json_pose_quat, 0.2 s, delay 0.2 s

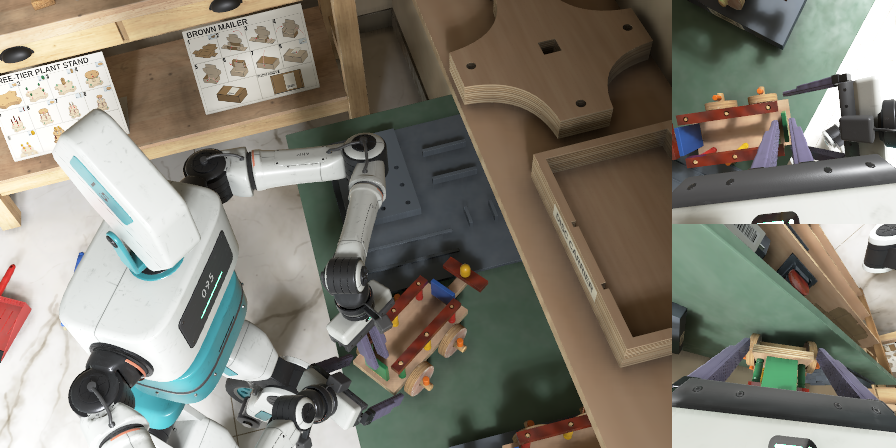R 420 22 61, 31 65 -70, -91 42 0, 124. L 434 39 140, 16 -8 -98, -43 -90 1, 19. Base. Camera 735 -601 1587, -27 52 -81, 95 30 -12
{"right": {"position": [0.420, 0.022, 0.061], "rotation": [0.329, -0.495, 0.777, 0.208], "gripper": 0.124}, "left": {"position": [0.434, 0.039, 0.140], "rotation": [0.023, 0.972, -0.217, 0.087], "gripper": 0.019}, "base": [0.000, 0.000, 0.000]}

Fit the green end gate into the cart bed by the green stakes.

{"right": {"position": [0.412, 0.006, 0.078], "rotation": [0.330, -0.494, 0.777, 0.208], "gripper": 0.128}, "left": {"position": [0.453, 0.078, 0.196], "gripper": 0.064}}
